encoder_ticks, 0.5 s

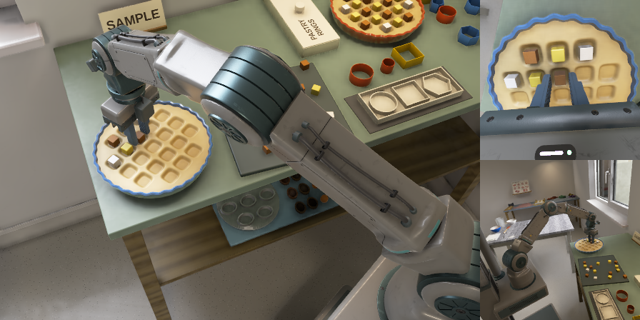R joints -22 53 -26 71 25 61 -16, 690 87 44, 0 1 -100, 16 -99 -1, 26. Torso joints 456. Camera 107 407 829, 40 -43 -81, -73 -68 1
1796,2653,1748,2858,2329,2742,1865,26,456

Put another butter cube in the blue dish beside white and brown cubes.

1803,2606,1701,2894,2344,2767,1895,26,457
